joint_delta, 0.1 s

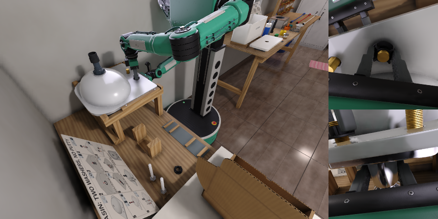R joints -22 -6 -12 108 16 10 -25, 514 -126 174, 99 8 12, 8 -100 -1, 44. L joints 86 8 -100 95 85 -79 -118, 507 -76 249, 0 0 -100, 43 90 0, 32. Torso joints 702. Base. Camera 879 667 751, -43 -56 -70, -76 65 -5

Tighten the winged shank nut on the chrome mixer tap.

R500498500502499503499481 L500501500501500500504518 B500500500
